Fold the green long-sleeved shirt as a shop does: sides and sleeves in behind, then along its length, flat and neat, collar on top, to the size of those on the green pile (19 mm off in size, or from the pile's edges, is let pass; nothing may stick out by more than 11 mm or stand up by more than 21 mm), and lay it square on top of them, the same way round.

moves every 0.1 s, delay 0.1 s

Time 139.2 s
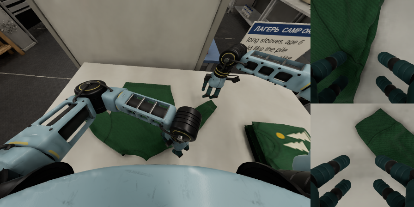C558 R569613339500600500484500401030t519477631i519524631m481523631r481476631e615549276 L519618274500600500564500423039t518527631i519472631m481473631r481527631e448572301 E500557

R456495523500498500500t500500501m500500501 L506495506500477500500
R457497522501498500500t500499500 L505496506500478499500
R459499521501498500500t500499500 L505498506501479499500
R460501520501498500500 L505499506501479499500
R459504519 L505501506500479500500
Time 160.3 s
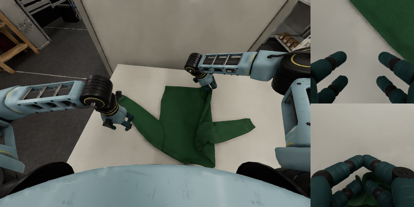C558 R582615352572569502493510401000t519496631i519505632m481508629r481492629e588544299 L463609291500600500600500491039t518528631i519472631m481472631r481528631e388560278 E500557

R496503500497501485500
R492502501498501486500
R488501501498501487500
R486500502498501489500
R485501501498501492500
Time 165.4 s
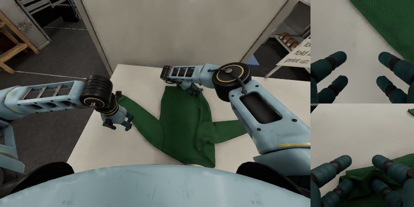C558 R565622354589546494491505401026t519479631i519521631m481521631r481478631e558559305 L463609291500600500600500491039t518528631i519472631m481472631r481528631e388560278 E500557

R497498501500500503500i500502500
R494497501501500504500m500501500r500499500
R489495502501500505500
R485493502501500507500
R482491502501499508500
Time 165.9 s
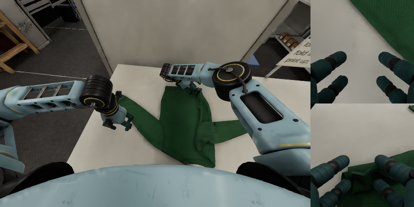C558 R562621355587550494491504401031t519476631i519523631m481524631r481476631e558559305 L463609291500600500600500491039t518528631i519472631m481472631r481528631e388560278 E500557

R481490502501499509500
R479489502501500511500
R479489502501500514500
R477489502501500517500
R476488502501500520500
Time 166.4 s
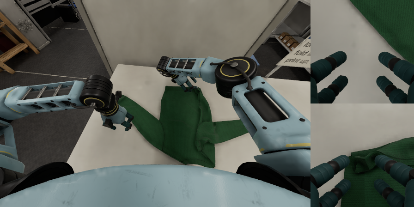C558 R554617356579561495491504401031t519476631i519524631m481524631r481476631e557555305 L463609291500600500600500491039t518528631i519472631m481472631r481528631e388560278 E500557

R476488501501501522500
R475487501501501523500r500501500
R477487501501501523500
R478489502500500522500
R482490502500500520500
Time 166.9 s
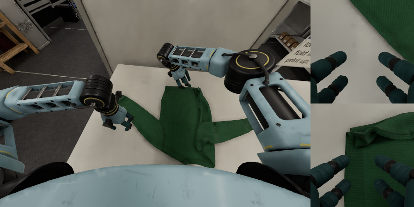C558 R544614357558581495489502401031t519476631i519524631m481524631r481477631e562550305 L463609291500600500600500491039t518528631i519472631m481472631r481528631e388560278 E500557

R485492501500500517500
R490495500
R495497499
R498499499500500503500
R500499499
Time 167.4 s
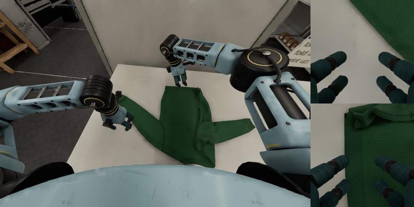C558 R539611358543590495489500401031t519476631i519524631m481524631r481477631e566548305 L463609291500600500600500491039t518528631i519472631m481472631r481528631e388560278 E500557

hold
hold
B500499500
B499492499
B497478497
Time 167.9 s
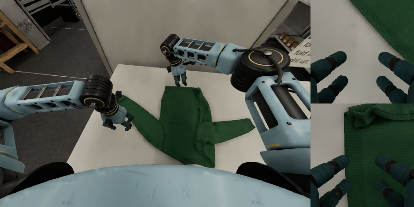C558 R539611358542591495489500401031t519476631i519524631m481524631r481477631e567548305 L463609291500600500600500491039t518528631i519472631m481472631r481528631e388560278 E500557

B494462494
B493450492
B492443491
B492443491
B492448492
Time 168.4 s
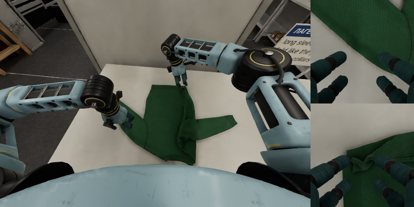C558 R539611358542591495489500401031t519476631i519524631m481524631r481477631e564548305 L463609291500600500600500490039t518528631i519472631m481472631r481528631e385560279 E500557

B494459493
B496473496
hold
hold
hold
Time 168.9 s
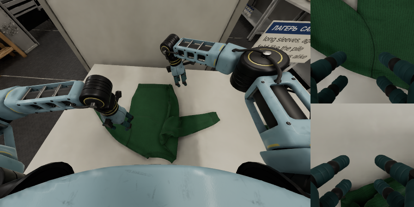C558 R538612358541591495489500401031t519476631i519524631m481524631r481477631e565548305 L462609291500600500600500491039t518528631i519472631m481472631r481528631e386560278 E500557

hold
hold
hold
hold
hold
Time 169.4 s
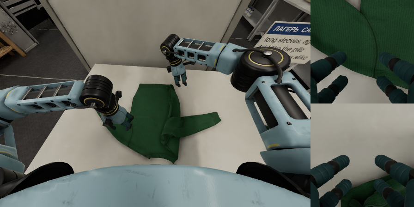C558 R539611358542591495489500401031t519476631i519524631m481524631r481477631e567548305 L463609291500600500600500491039t518528631i519472631m481472631r481528631e388560278 E500557

L500500499
R500499500500498501500 L504500498
R500499501499495502500t500501500i500498500m500498500r500502500 L508500498
R499498502499491503500i500499500m500499500r500501500 L513500497
R499498503498488504500r500499500 L516500497
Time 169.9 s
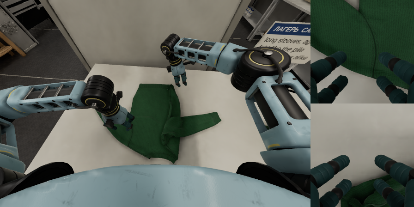C558 R538611358541591496492499400030t519477631i519523631m481523631r481478631e567548305 L464609291500600500600500491039t518528631i519472631m481472631r481528631e389560279 E500557

R498498503498486505500r500499500 L519501496
R497498504498484506500 L522501495500499500500t500499500r500499500
R496498504499482506500 L524501495
R496498505499481506500 L526501495i500502500m500502500
R495498506499479506500 L527502495501499500500i500501500m500501500
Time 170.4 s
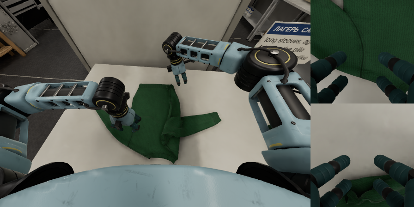C558 R537611360535594501512497401029t519477631i519523631m481523631r481477631e570547304 L472609290500600499600500491039t518527631i519472631m481472631r481527631e395562285 E500557

R495498506499478506500 L527502494t500499500i500502500m500502500r500499500
R495498506499477506500 L528502494i500500499m500501500
R495498505499477505500r500501500 L528502494i500502500m500502500r500499500
R495498505500477505500 L527502494i500499500m500500499
R494498505500477504500 L526502495i500500501m500500499
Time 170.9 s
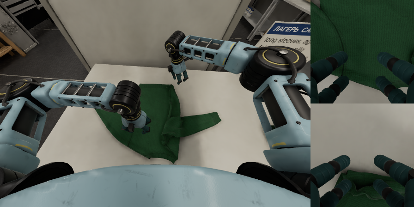C558 R535610363526596509541497409029t519477631i519523631m481523631r481477631e573547304 L482610288499600500600501492036t518526631i519474631m481474631r481526631e406564293 E500557

R494499504501477504500 L525502495i500499500m500499500
R494499504501478503500t500501500i500498500m500498500r500502500 L524503495t500499500i500502500m500501500r500499500
R493499503502478502500i500499500m500499500r500501500 L522503495i500501500m500500501
R493500503502478502500r500499500 L521503496i500502500
R492501503502477501500r500499500 L521503496i500500499
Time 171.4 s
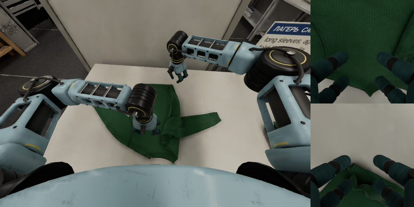C558 R532610365518597516566500425027t519478631i519522631m481522631r481479631e576547303 L491612286500600500600500492035t518526631i519475631m481474631r481526631e416566298 E500557

R492502503502476501500 L521503496t500499500i500502500m500502500r500499500
R491502503502475500500 L521504496i500499500m500501500
R491503503503475500500 L521504496i500501500m500502499r500499500
R490503503503475499500 L520504496i500499500m500500499
R490504503504476499500t500501500i500498500m500498500r500502500 L520504496i500501500
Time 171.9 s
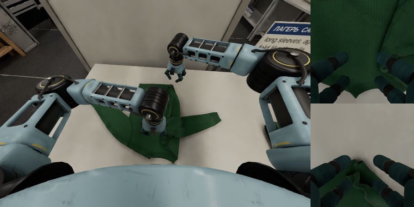C558 R528611367511596524587502451027t519478631i519522631m481522631r481478631e578547302 L500613285499600500600501492033t518525631i519475631m481476631r481525631e425567300 E500557

R490504503504477498500i500499500m500499500r500501500 L519504496
R491504502504478498500 L518504496
R491504502504480498500i500501500 L516504496m500500501
R492503501504481498500 L514504497t500499500i500501500r500499500
R493503501503484498500 L511503497i500499500m500501500
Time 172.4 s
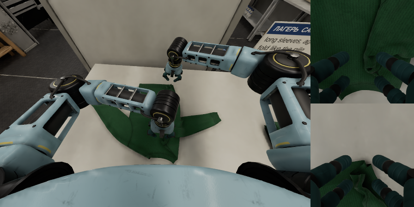C558 R525613368505595531598502479025t519479631i519521631m481521631r481479631e579548302 L507615284500600500600500492032t518525631i519476631m481475631r481525631e433568302 E500557

R494502500502487498500 L509502498i500499500m500501500
R496501500
hold
hold
hold
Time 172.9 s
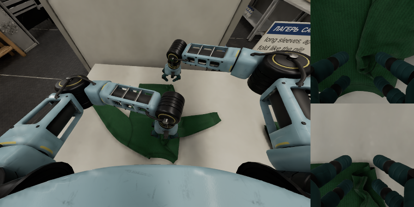C558 R523614369503594534600500492026t519479631i519522631m481521631r481479631e579548302 L510616284500600500600500492032t518524631i519475631m481476631r481524631e436568302 E500557

hold
hold
L499500499500499500500i500501500
hold
L498500499
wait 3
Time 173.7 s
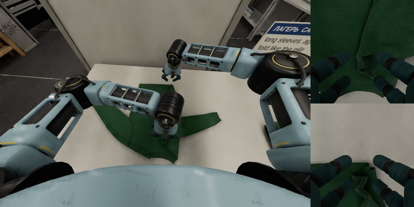C558 R523614369503594534600500492026t519479631i519522631m481521631r481479631e579548302 L509616284500600500600500493031t518524631i519476631m481476631r481524631e436568302 E500557

hold
R500504498t500498500i500502500m500502500r500498500 L499504499
R499509496t500495500i500504500m500505500r500495500 L499509498
R499515495 L499515498
R499518494t500495500i500504500m500505500r500495500 L498519497
R499519494 L498520497
R499518495 L498519497
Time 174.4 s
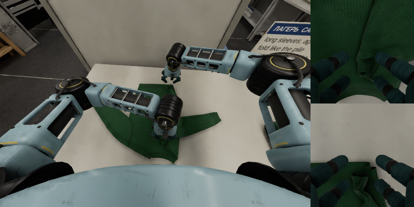C558 R523618368503594534600500492034t519474631i519525631m481525631r481474631e579550302 L509620284500600500600500493031t518524631i519476631m481476631r481524631e435570301 E500557

R499515497 L499516498
R499512498 L499513499
R499509498 L500510499
R500507499 L500507499
R500504499 L500505499
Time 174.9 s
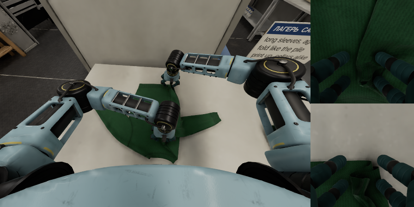C558 R522624367503594534600500492038t519473631i519527631m481527631r481473631e579553302 L509626283500600500600500493031t518524631i519476631m481476631r481524631e435572300 E500557

Ri500499500m500499500r500501500 Li500501500m500501500r500499500
R499500499t500504499i500493498m500493498r500507498 Lt500495499i500507499m500507499r500493499
R497499499t500505500i500495500m500495500r500505500 L500500499t500490497i500515495m500515495r500485495
R496499499r500505500 L501499499t500483494i500525490m500525490r500475490
R496499499t500502500i500497500m500497500r500503500 Lt500479491i500531484m500531484r500469484
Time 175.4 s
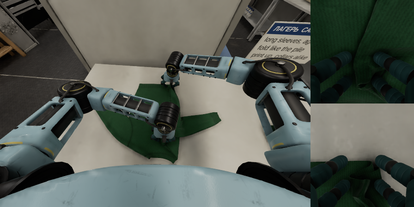C558 R522625367503594534600500492031t519475631i519523630m481523630r481477630e579553302 L509627283500600500600500493022t518520630i519481630m481481630r481519630e435573300 E500557

R496499499t500510497i500484495m500484495r500516495 L501499499i500523489m500523489r500477489
R496499499t500504500i500495500m500496500r500504500 L501500499t500490497i500514494m500518492r500482492
R496499499t500503501i500497501m500497501r500503501 L501500499i500512495m500517493r500483493
R496499499t500501501i500500502m500500502r500500502 L501500499t500488496i500514493m500521489r500479489
R496499500t500503501 Lt500487495i500516491m500522488r500478488
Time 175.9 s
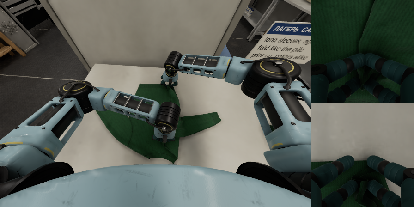C558 R521625367503594534600500492016t519482630i519515630m481515630r481485630e578553303 L509627283500600500600500493000t518508627i519497625m481492627r481508628e435573300 E500557

R496499500t500504500i500496500m500496500r500504500 L501499499t500486493i500519489m500525485r500475485
R496500499t500504500i500496500m500496500r500504500 L501499499t500485492i500521487m500527484r500473484
R496500499t500505500i500496500m500496500r500504500 Lt500484492i500522486m500528483r500472483
R496500499t500505500i500496500m500496500r500504500 L501500499t500483491i500522485m500528482r500472482
R496499499t500504500i500496500m500496500r500504500 L501500499m500529481r500471481
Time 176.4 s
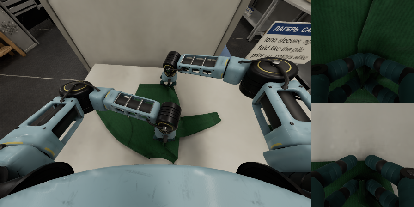C558 R519625367503594534600500492008t519487631i519511631m481512631r481488631e576554303 L510627283500600500600500493000t518507628i519497626m481492628r481508628e436573300 E500557

Rt500505500i500496500m500496500r500504500 L501500499i500523485
Rt500505500i500496500m500496500r500504500
Rt500505500i500496500m500496500r500504500
Rt500505500i500495500m500495500r500505500
Rt500506500m500494500r500506500
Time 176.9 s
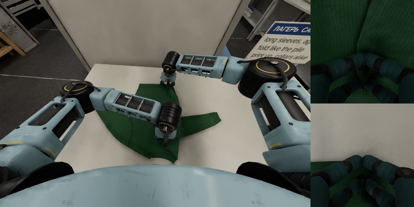C558 R518625367503594534600500492000t519493631i519507631m481509631r481491631e576554303 L510627283500600500600500493000t518507628i519498626m481492628r481508629e436573300 E500557

Rt500504499i500496498m500495498r500505498
Rt500511494i500484492m500484492r500516492 Li500523484
Rt500519489i500471483m500471483r500529483
Rt500526483i500462472m500462472r500538472
Ri500462472m500461472r500539472
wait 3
Rm500461471r500538471
R501499500 L501499499
R502497500 L503496498
R504494500 L505493498
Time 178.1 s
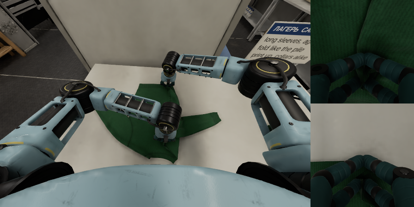C558 R518625367503594534600500492000t519497631i519506632m481508632r481492632e576554303 L510627283500600500600500493000t518507628i519498626m481492628r481508629e436573300 E500557

R505492500 L507490497
R506490501 L508488497
R507489501 L509486496
R507490501 L509486496
R506491500 L509488496
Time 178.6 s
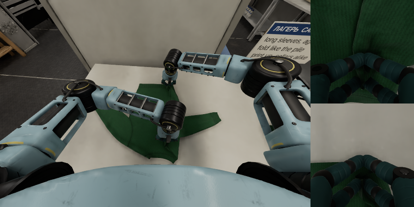C558 R520622368503594534600500492000t519497631i519506632m481508632r481492632e577552303 L513624283500600500600500493000t518507628i519498626m481492628r481508629e439572301 E500557

R505493500 L506491497t500503503i500494505m500494503r500506503
L504494498t500502503i500495505
Li500496504
Lt500497501i500501502
Lt500496500i500504500
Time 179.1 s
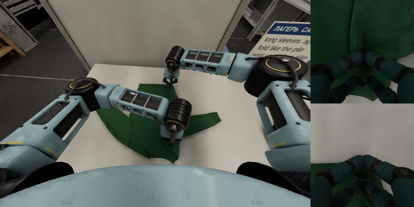C558 R522620368503594534600500492000t519497631i519506632m481508632r481492632e579551302 L515620282500600500600500493000t518509631i519493630m481488631r481512631e442571301 E500557

Lt500495500i500504500
Lt500495500i500505500
Lt500494500i500506500
Lt500495498i500507497m500507498r500493498
Lt500494497m500508498r500492498
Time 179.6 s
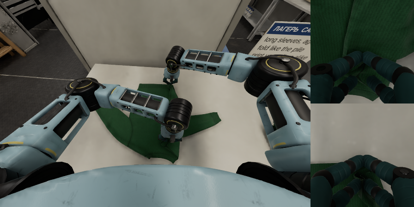C558 R522620368503594534600500492000t519497631i519506632m481508632r481492632e579551302 L515620282500600500600500493000t518506632i519494633m481486631r481514631e442570301 E500557

Lm500508498r500492498
Lt500495497
hold
Lt500496498i500507497
hold
Lt500496498i500506496
hold
Lt500497498i500505497
hold
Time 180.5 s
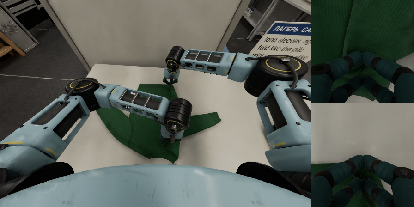C558 R522620368503594534600500492000t519497631i519506632m481508632r481492632e579551302 L515620282500600500600500493000t518506631i519494631m481493630r481507630e442570301 E500557

hold
hold
hold
hold
hold
Lt500498499i500505498
hold
hold
Li500504498
hold
hold
hold
hold
hold
hold
hold
hold
hold
hold
Lt500498499
hold
hold
hold
Li500503498
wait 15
L499500500500501500500t500499499i500502499m500501500r500499500
L499500500500502500500t500504500i500497500m500498501r500502501
L498500501500503499500t500508500i500492500m500496501r500504501
L498500501500504499500t500511501i500489501m500493501r500507501
L497501502500504499500
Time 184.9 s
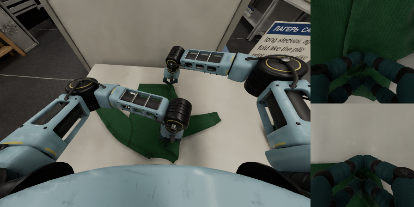C558 R522620368503594534600500492000t519497631i519506632m481508632r481492632e579551302 L515620282500600500600500491002t518510631i519491630m481492630r481508630e442570301 E500557

L497501502500505499500t500507500i500492500m500492500r500508500
L496501503500506499500
L496501503500506499500t500505500i500495500m500493500r500507500
L496501503500506498500
L497501503500506498500t500504500i500495500m500494500r500506500
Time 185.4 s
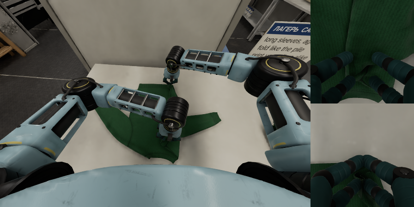C558 R522620368503594534600500492000t519497631i519506632m481508632r481492632e579551302 L514621283501600500599499484024t518520631i519480631m481482631r481518631e440570301 E500557

L497501503500506499500
L497501502500505499500t500503500i500496500m500496500r500504500
L497501502501504499500i500498500m500497500r500503500
L498501501501503499500t500501500
hold
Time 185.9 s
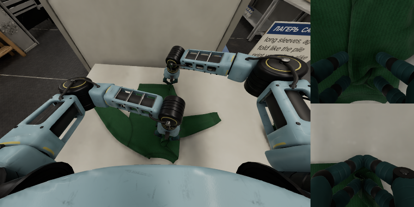C558 R522620368503594534600500492000t519497631i519506632m481508632r481492632e579551302 L513621285503600500597497477034t518525631i519475631m481476631r481524631e437570301 E500557

L499500500500501500500
hold
hold
L500499499
hold
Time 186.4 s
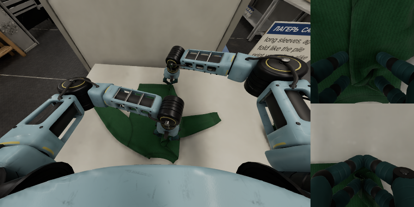C558 R522620368503594534600500492000t519497631i519506632m481508632r481492632e579551302 L513621285503600500597497476034t518525631i519475631m481475631r481525631e437570301 E500557

hold
L499503500500501499500
L498507502500502499500
L497511503500503498500
L497512503500503499500
L498512502
L499511500
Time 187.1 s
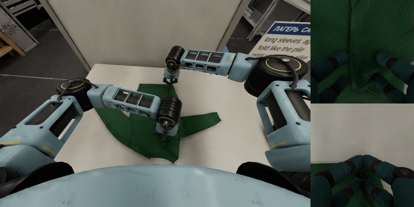C558 R522620368503594534600500492000t519497631i519506632m481508632r481492632e579551302 L513624286505600500596495473034t518525631i519475631m481475631r481525631e435571301 E500557

L499509500
L500507499
hold
L500502499
hold
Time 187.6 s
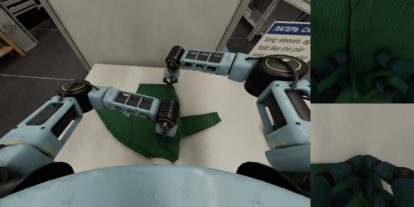C558 R522620368503594534600500492000t519497631i519506632m481508632r481492632e579551302 L512628286505600499596495472034t518525631i519475631m481475631r481525631e435572301 E500557

Lr500499500
L499500499t500495499i500508498m500508498r500491498
Lt500489497i500516495m500516495r500484495
Lt500486496i500521493m500521493r500479493
Lt500486495i500520492m500520492r500480492
Lt500491498i500513496m500513496r500488496
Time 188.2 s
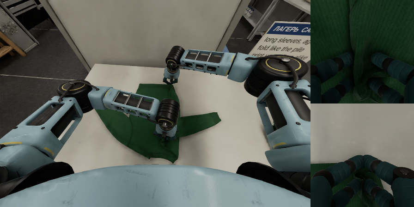C558 R522620368503594534600500492000t519497631i519506632m481508632r481492632e579551302 L512628286505600499596495472013t518516629i519487628m481487628r481513628e435572301 E500557

Lt500496500i500504500m500507499r500494499
Lt500498501i500502501m500505500r500495500
L499500499t500496499i500504499m500507498r500493498
Lt500495499i500506499m500508497r500492497
Lt500493498i500508497m500511496r500489496
Lt500490496i500513494m500516492r500484492
L499499499t500487494i500517491m500520490r500480490
Lt500483491i500523486m500526484r500474484
Lt500481490i500524485m500528483r500473483
L499500499t500480490i500526484m500529482r500472482
Li500526483m500529481r500471481
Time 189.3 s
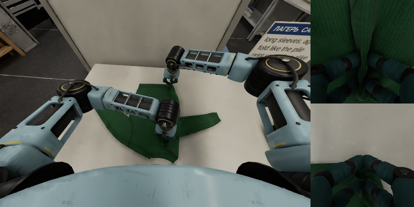C558 R522620368503594534600500492000t519497631i519506632m481508632r481492632e579551302 L512628286505600499596495472000t518510629i519494627m481491629r481508628e435572301 E500557

L499500499t500480489
Lm500529481
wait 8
L501497499
L503494498
L505491497500499501500
L506488496501498502500
L507486496501498503500
